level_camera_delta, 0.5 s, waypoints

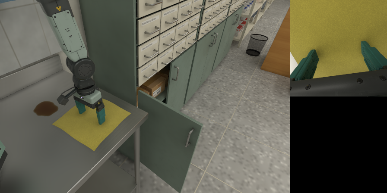R -197 527 521, 0 100 0, -85 0 53, 94. Camera 1407, 1 63 77, 100 -2 0

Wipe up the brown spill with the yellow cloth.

R501509500499500500500
